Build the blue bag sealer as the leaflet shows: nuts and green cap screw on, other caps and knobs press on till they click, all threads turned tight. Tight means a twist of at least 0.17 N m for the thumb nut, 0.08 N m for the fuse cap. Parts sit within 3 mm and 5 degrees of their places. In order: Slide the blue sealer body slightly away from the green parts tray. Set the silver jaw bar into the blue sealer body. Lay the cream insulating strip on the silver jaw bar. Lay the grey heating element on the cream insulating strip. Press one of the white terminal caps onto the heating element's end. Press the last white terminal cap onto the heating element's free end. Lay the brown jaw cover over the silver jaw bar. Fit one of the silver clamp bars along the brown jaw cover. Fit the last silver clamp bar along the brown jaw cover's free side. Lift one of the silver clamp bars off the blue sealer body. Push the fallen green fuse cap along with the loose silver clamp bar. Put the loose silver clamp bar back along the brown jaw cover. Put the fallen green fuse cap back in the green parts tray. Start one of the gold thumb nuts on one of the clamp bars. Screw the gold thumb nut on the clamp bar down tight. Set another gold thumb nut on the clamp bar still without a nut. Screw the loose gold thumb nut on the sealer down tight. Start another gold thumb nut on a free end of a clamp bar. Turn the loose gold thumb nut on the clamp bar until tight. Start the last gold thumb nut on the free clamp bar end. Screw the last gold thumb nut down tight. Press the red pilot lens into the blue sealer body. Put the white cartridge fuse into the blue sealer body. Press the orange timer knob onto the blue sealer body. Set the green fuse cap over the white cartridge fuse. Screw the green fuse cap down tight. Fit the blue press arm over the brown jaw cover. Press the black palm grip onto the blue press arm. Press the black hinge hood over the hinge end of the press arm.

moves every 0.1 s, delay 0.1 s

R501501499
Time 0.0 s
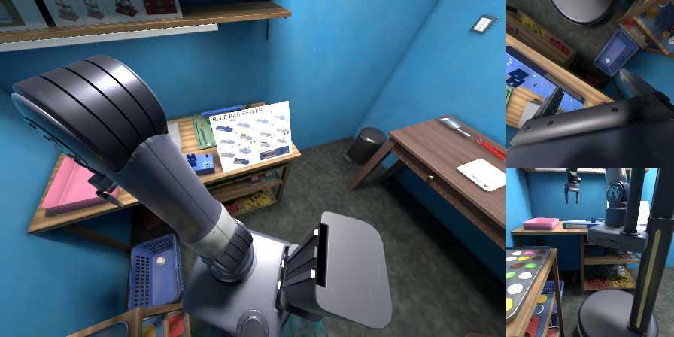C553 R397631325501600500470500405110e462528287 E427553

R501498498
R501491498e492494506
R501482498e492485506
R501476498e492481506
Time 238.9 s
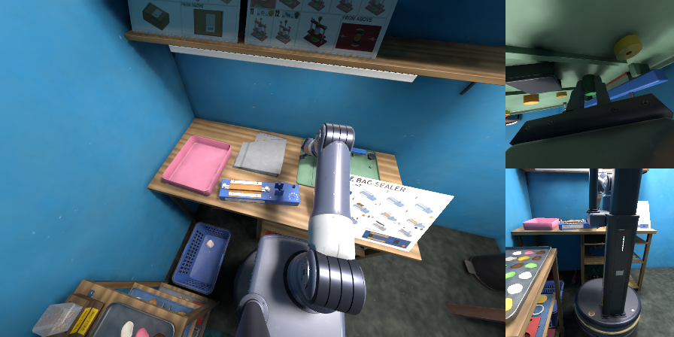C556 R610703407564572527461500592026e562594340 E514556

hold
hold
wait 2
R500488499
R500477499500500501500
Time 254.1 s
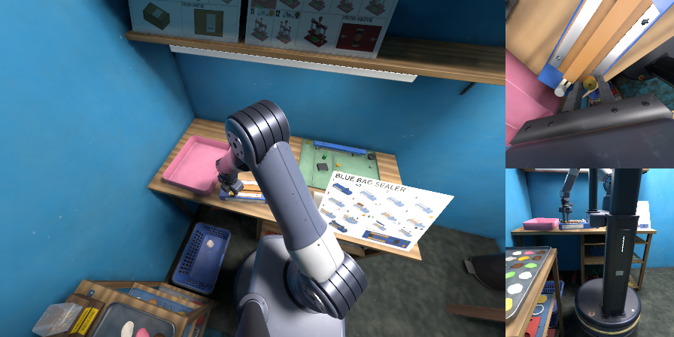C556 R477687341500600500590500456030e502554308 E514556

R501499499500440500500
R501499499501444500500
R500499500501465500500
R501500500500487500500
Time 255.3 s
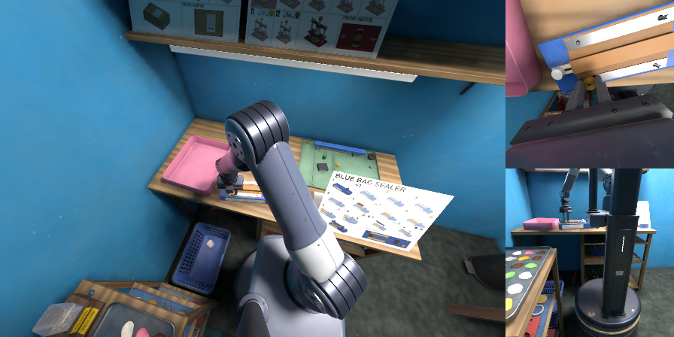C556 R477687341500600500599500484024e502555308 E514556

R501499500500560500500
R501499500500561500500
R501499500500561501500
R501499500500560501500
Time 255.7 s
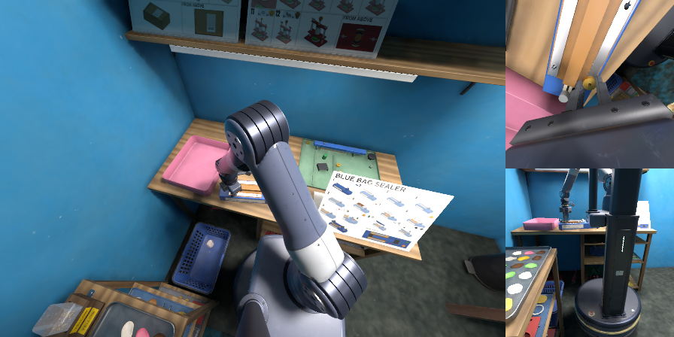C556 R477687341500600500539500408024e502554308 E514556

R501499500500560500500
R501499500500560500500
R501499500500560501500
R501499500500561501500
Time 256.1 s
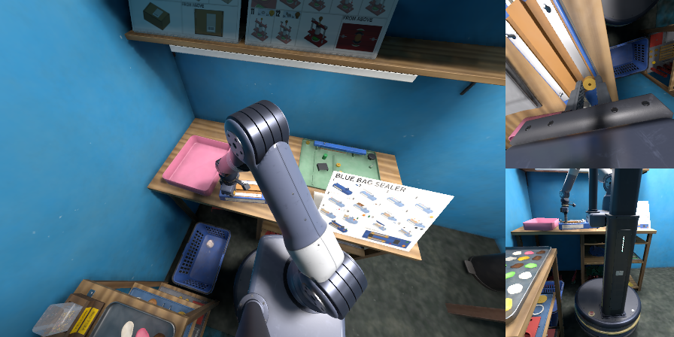C556 R477687341500600500453500412024e502554308 E514556

R501499500500561500500
R501499500499560500500
R501499500500560501500
R501499500500560501500
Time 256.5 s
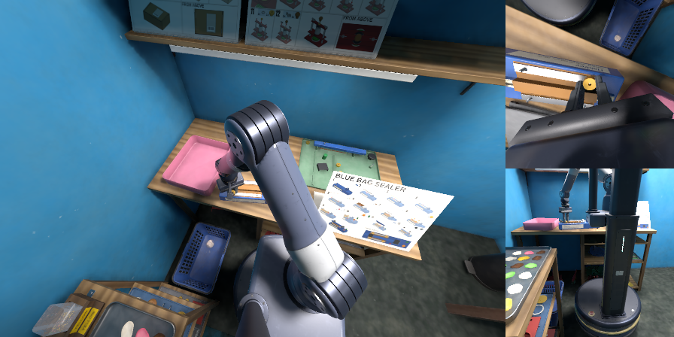C556 R477687341501600500402500483024e502555308 E514556

R501499500500560501500
R501499500500560501500
R501499500500560501500
R501499500500561501500
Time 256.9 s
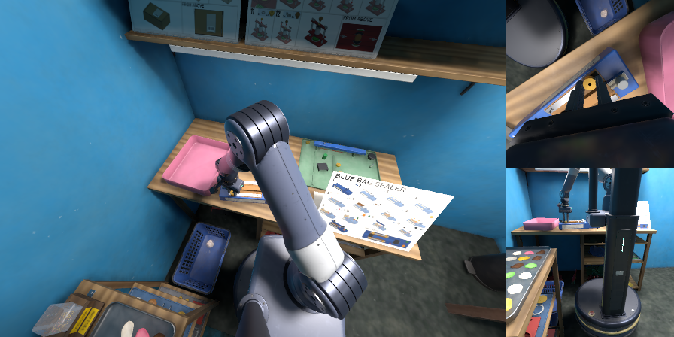C556 R477687341500600500425501566024e502555308 E514556

R501499500500560501500
R501499500501561500500
R501499500500560500500
R501499500500561500500
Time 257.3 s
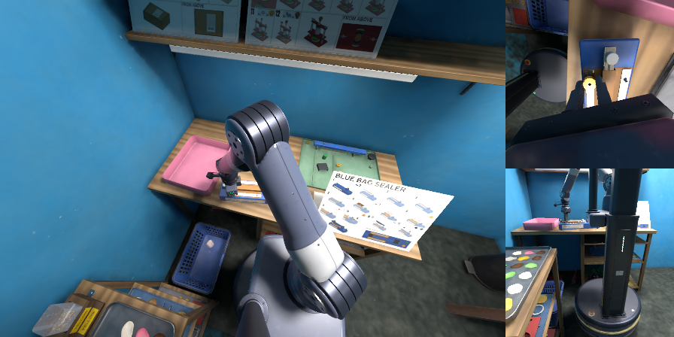C556 R477687341500600500504500600024e502555308 E514556

R501499500500557500500
R501499500500535500500
R501499500500513500500
hold
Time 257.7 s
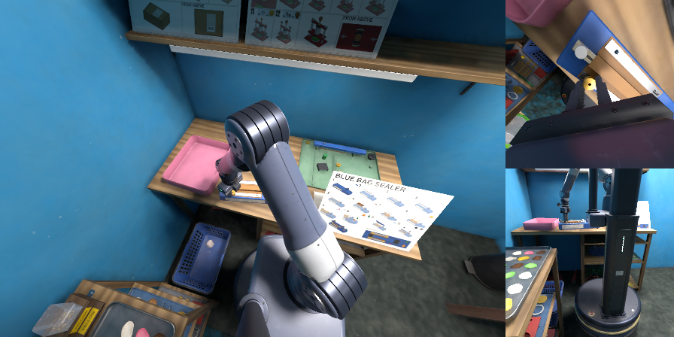C556 R477687341500600500564500577024e502555308 E514556

hold
R501499500500474500510
R501499500500449500507
R501499499500439500500
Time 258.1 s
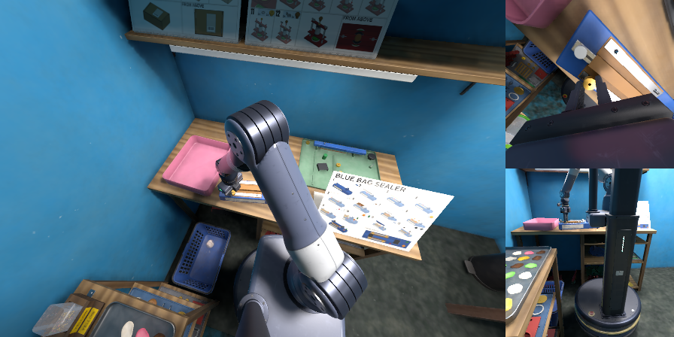C556 R477687341500600500544500590031e502555308 E514556

R501499499500440500500
R501499499501440500500
R500500499501440500500
R500500499500440500500
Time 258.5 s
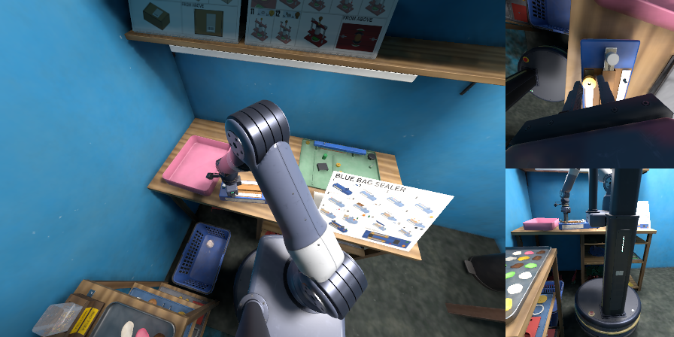C556 R477687341500600500457500590031e502554308 E514556

R501499500500440499500
R501499500500440500500
R500499499500439500500
R501499499500440500500
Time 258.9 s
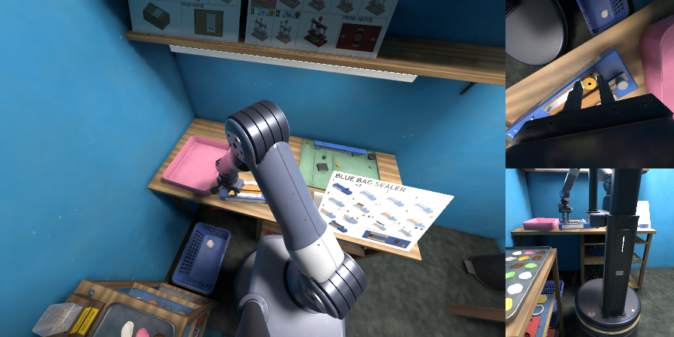C556 R477687341500600500403500523031e502554308 E514556

R501499499501440500500
R501500499501440500500
R501500499500439499500
R501499500500439499500
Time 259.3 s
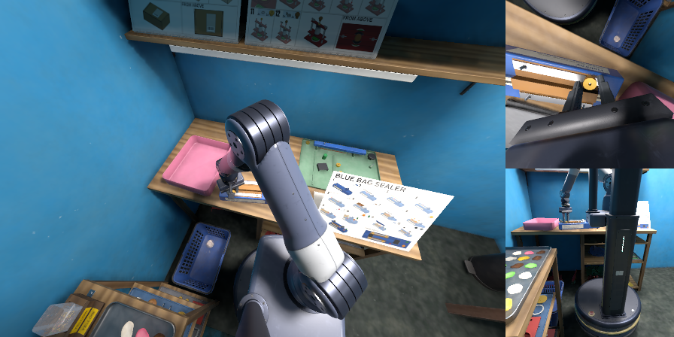C556 R477687341500600500422500438031e502554308 E514556

R500499500500440500500
R501499499500440500500
R501500499501440500500
R501500499501440500500
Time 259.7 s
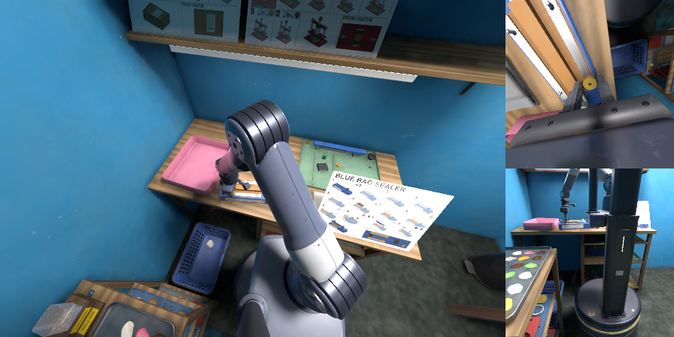C556 R477687341500600500499500400031e502554308 E514556

R500499500500440500500
R501499500500440499500
R501499499501439500500
R501499499500440500500
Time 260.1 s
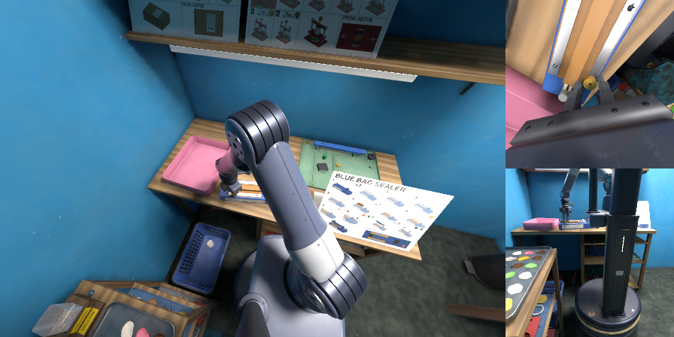C556 R477687341500600500578500437031e502554308 E514556

R501499500500440500500
R500500500501440500500
R501500499501444500500
R501499499500465500500
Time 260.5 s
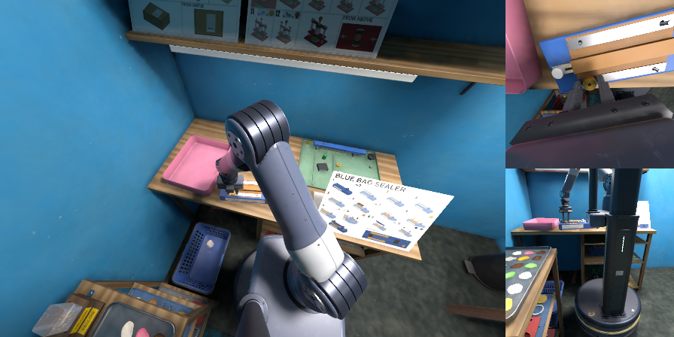C556 R477687341500600500598500521031e502554308 E514556

R501499499500487500500
hold
hold
R500499500500526500470
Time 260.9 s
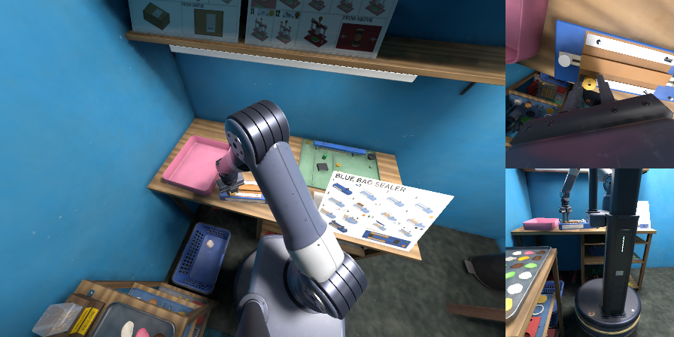C556 R477687341500600500591500542031e502554308 E514556

R500499500500550500500
R501499499500559500500
R501500499500560501500
R501500499500560501500
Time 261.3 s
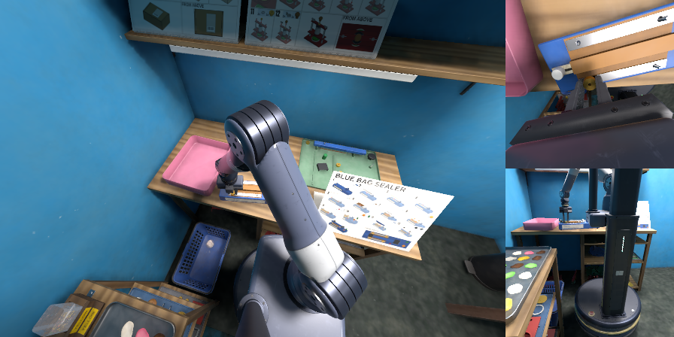C556 R477687341500600500597500474024e502554308 E514556

R501500499500561501500
R501499499499561501500
R500499499499560501500
R500499499500560500500
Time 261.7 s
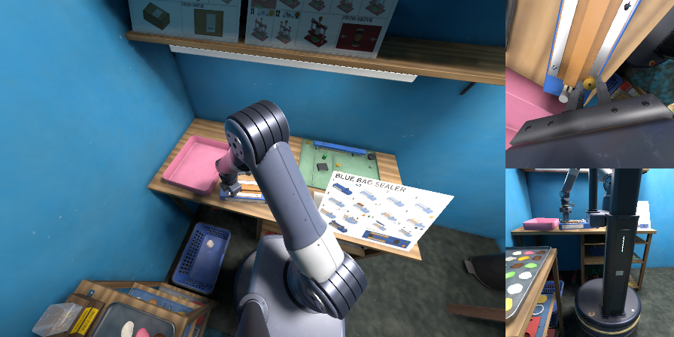C556 R477687341500600500539500408024e502554308 E514556

R500499499500560500500
R500499500500561501500
R500499500500560501500
R500499500500560501500
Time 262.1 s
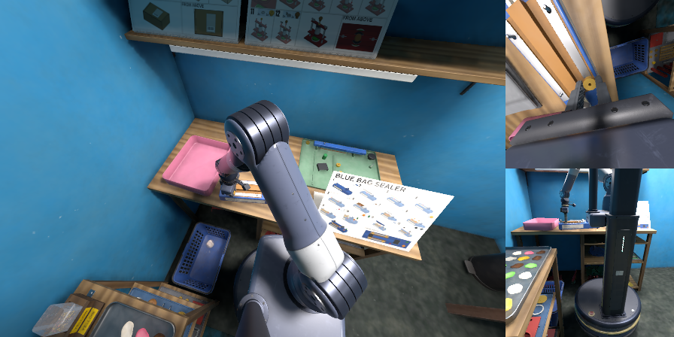C556 R477687341500600500452500412023e502554308 E514556

R500499500500560501500
R500499500500561501500
R501499500500561501500
R501499500500560501500
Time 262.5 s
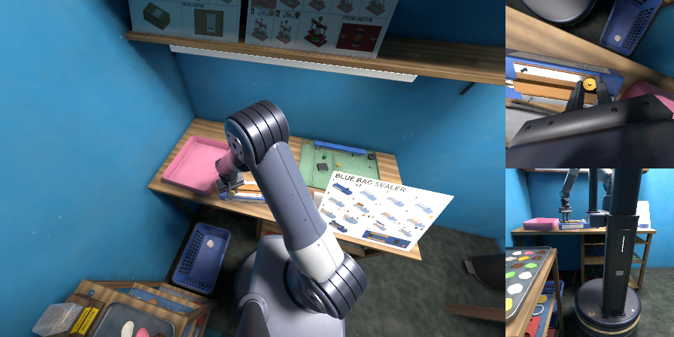C556 R477687341501600500402501483023e502555308 E514556

R501499500500560501500
R501499500500560501500
R501499500500560501500
R501499500500560501500
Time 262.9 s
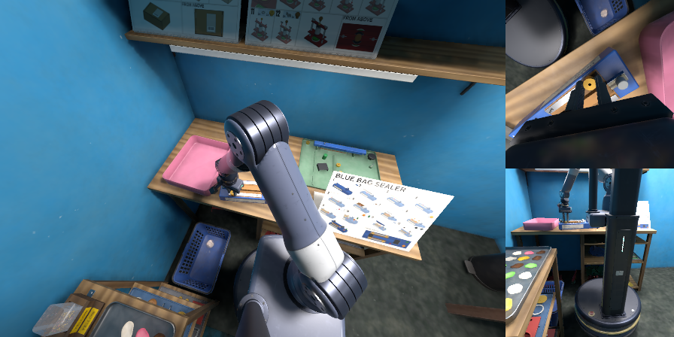C556 R477687341500600500425501566023e502555308 E514556

R501499500500560501500
R501499500500560500500
R501499500501560500500
R502499500500560500500
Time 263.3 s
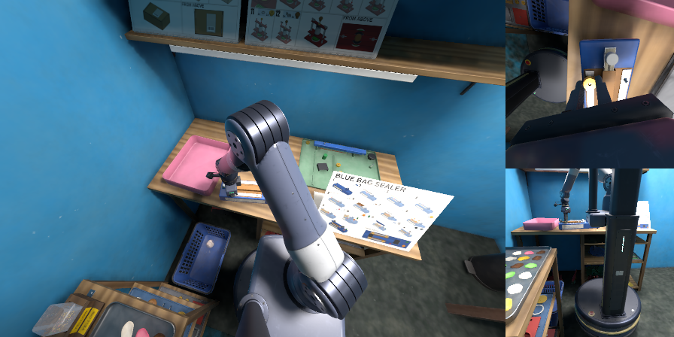C556 R477687341500600500504500600023e502555308 E514556

R502499500500557500500
R501499499500536500500
hold
R501499499500502500500
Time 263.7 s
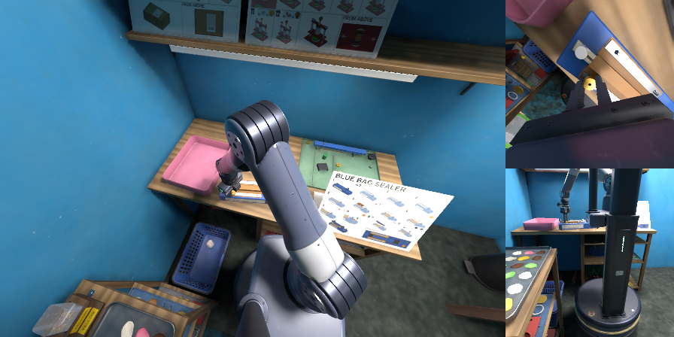C556 R477687341500600500564500577023e502555308 E514556

hold
hold
R501499499500475500510
R501499499501450500507
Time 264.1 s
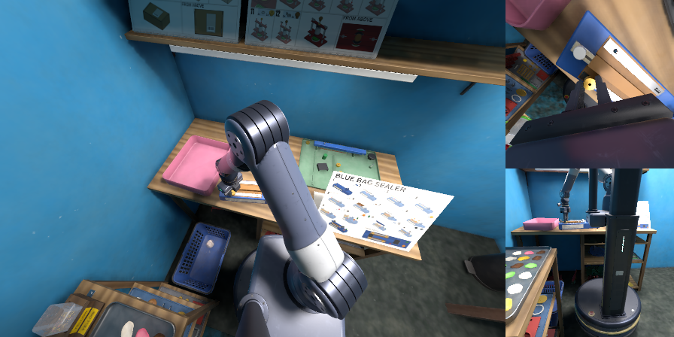C556 R477687341500600500561500579023e502555308 E514556

R501499500501440500500
R501499500500440499500
R501499500500440499500
R501499499500440500500
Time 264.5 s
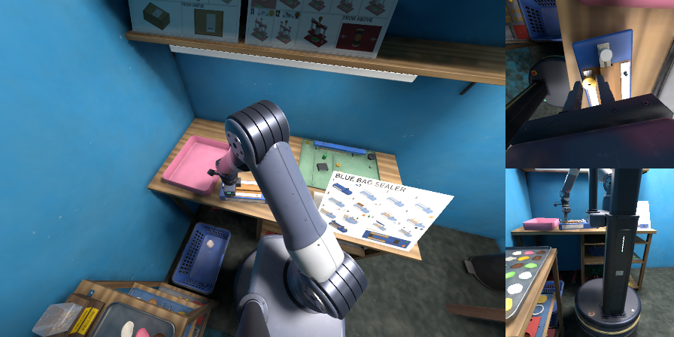C556 R477687341500600500479500598030e502555308 E514556

R501499499500439500500
R501500499500440500500
R500500499500440500500
R500499499500440500500
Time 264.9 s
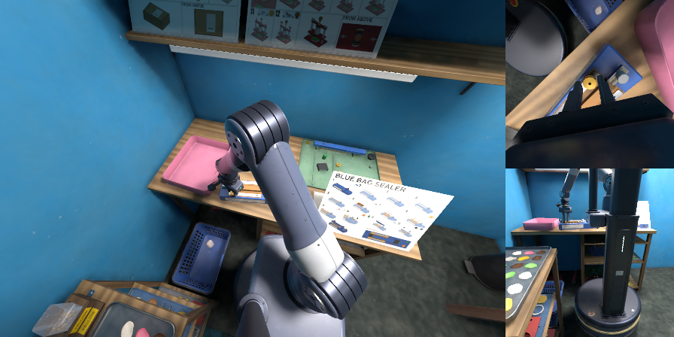C556 R477687341500600500415500553030e502554308 E514556

R501499500500439500500
R501499500501440500500
R501500499501440500500
R500499499500439500500
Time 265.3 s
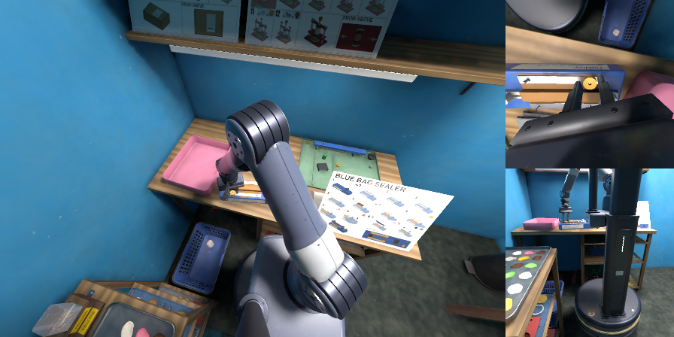C556 R477687341500600500410500457030e502554308 E514556

R501499500500439499500
R501499500500440499500
R501500499500440500500
R500500499500440500500
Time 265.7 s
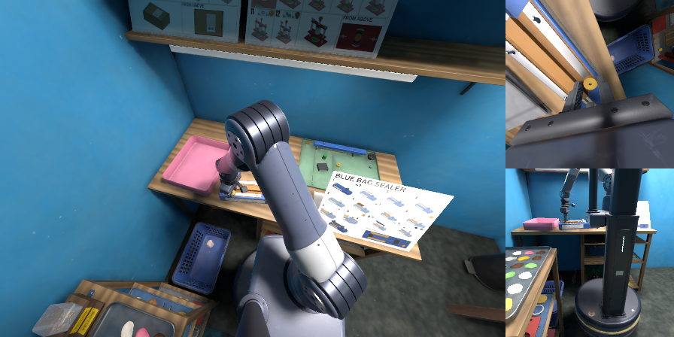C556 R477687341500600500477500403030e502555308 E514556

R501499499501440500500
R501499499501439500500
R501499499500439500500
R501500500500440500500
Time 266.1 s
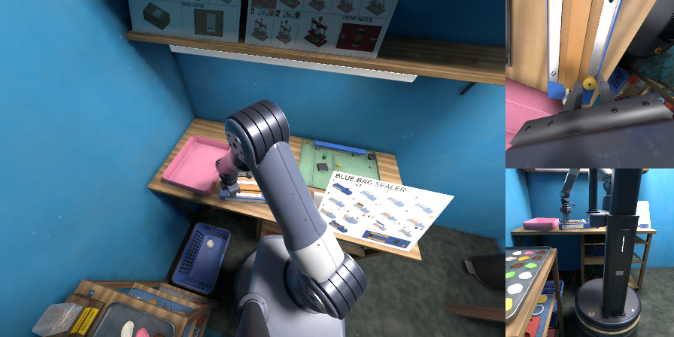C556 R477687341500600500562500422030e502554308 E514556

R501500500501441500500
R501499499501440500500
R500499499500440499500
R500499500500444499500
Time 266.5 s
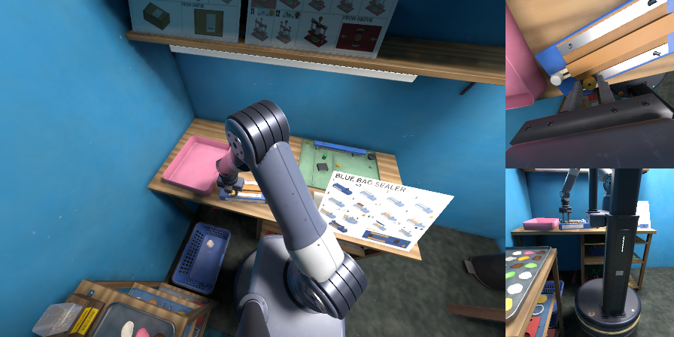C556 R477687341500600500600500500030e502554308 E514556

R500499500500465500500
R501499499500487501500
hold
hold
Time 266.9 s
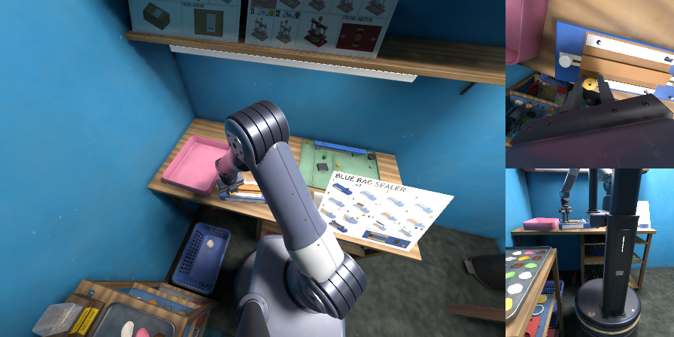C556 R477687341500600500591500541030e502554308 E514556

R501499500500525500470
R501499500500550500500
R501500499500560500500
R501500499500560500500
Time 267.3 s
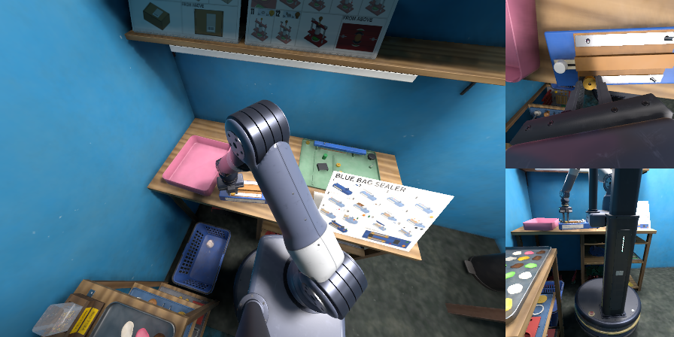C556 R477687341500600500600500495024e502554308 E514556

R501500499500560500500
R501500499500561500500
R501500499500561501500
R501499500500560501500
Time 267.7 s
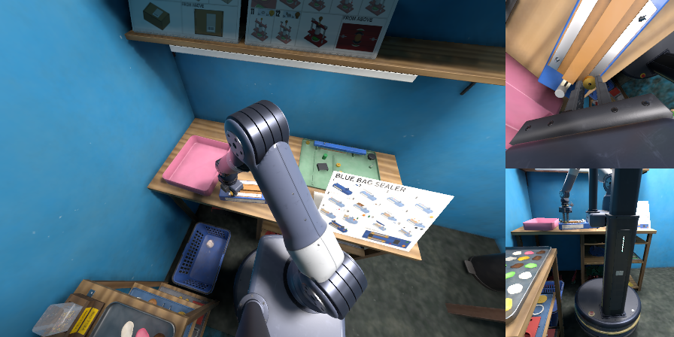C556 R477687341500600500558500419023e502554308 E514556

R501499500500560501500
R501499500500560500500
R501499500500561500500
R501499500500561501500
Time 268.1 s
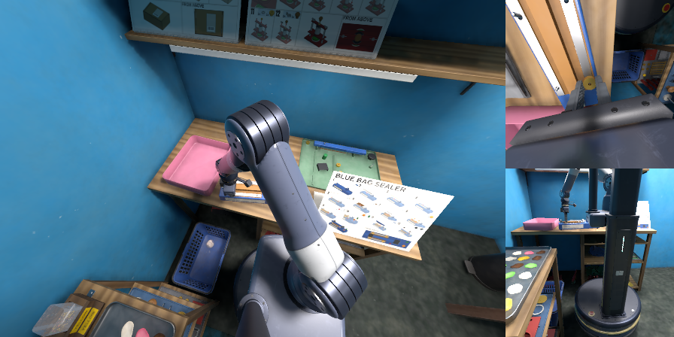C556 R477687341500600500473500404023e502554308 E514556

R501499500500560501500
R501499500500560501500
R501499500499560501500
R501499500499560501500
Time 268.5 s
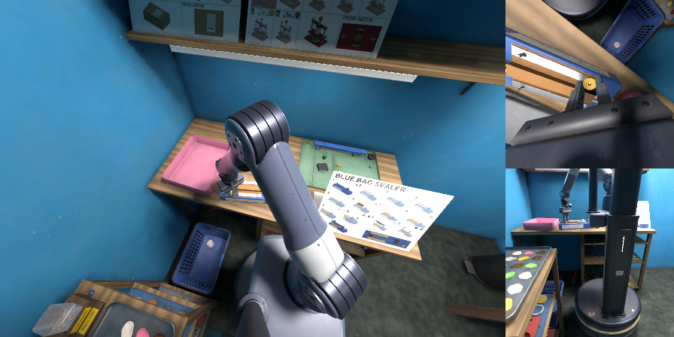C556 R477687341500600500408500461023e502554308 E514556

R501499500500560500500
R501499500500560500500
R501499500500561501500
R501499500500561501500
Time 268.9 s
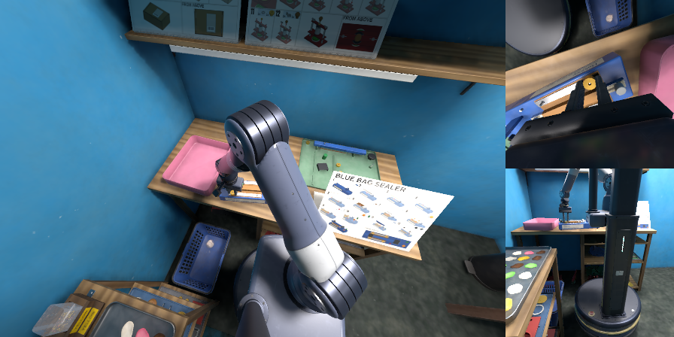C556 R477687341500600500412500548023e502555308 E514556

R501499500500560501500
R501499500500560500500
R501499500500560500500
R501499500500560500500
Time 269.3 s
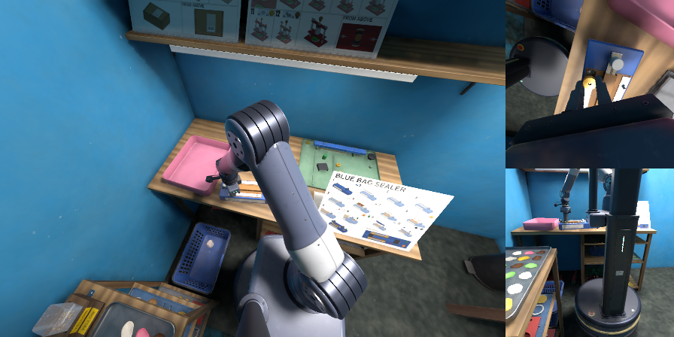C556 R477687341500600500483500598023e502555308 E514556

R501499500500560500500
R501499500500556500500
R501499500500535500500
R501499500500514500500
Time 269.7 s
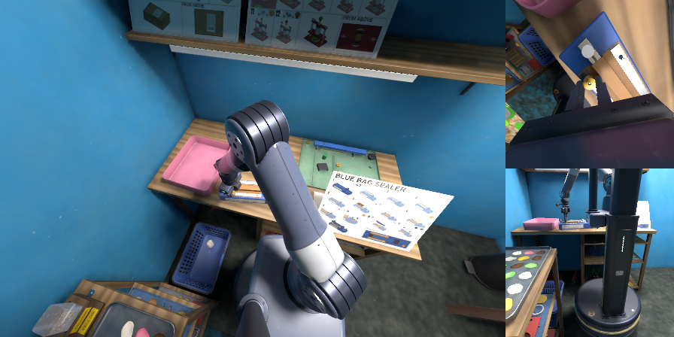C556 R477687341500600500561500580023e502555308 E514556

hold
hold
R501499500500474500510
R501499500501449500507
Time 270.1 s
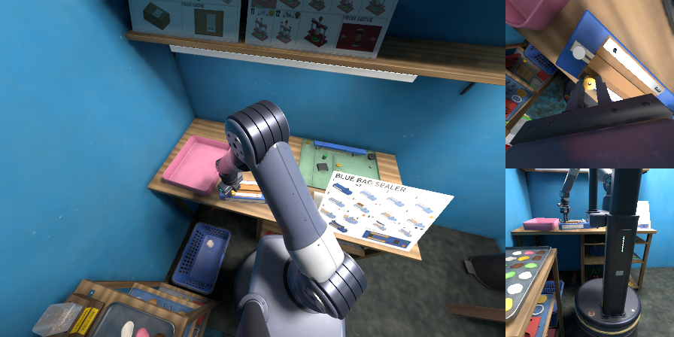C556 R477687341500600500562500579023e502555308 E514556

R501499500501440500500
R501499499500439500500
R500499499500440499500
R500499499500439499500
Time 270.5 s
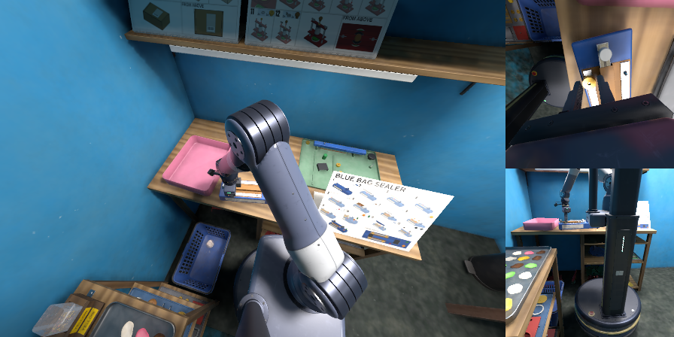C556 R477687341500600500479500598030e502554308 E514556

R500500499500439500500
R501500499500440500500
R501499499500440500500
R501499499500440500500
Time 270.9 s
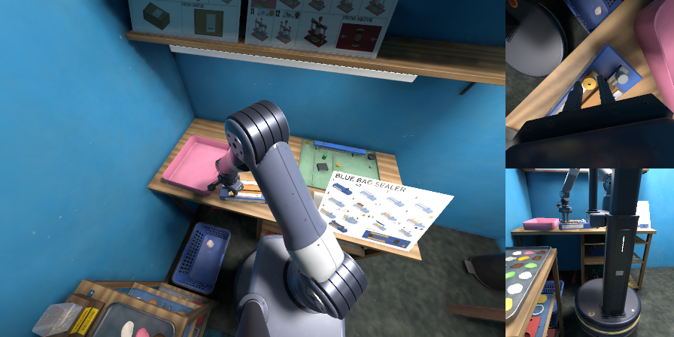C556 R477687341500600500410500544030e502554308 E514556

R501499500500440500500
R501500500500440500500
R501500499501440500500
R501499499501440500500
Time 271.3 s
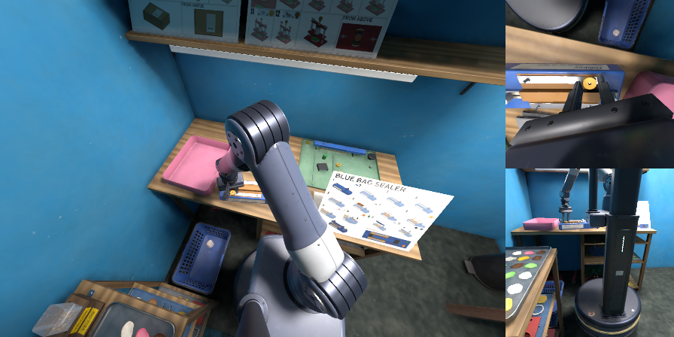C556 R477687341500600500410500457030e502555308 E514556

R501499499500440499500
R499499501501440500500
R498499503501439501500
R498499503501439500500
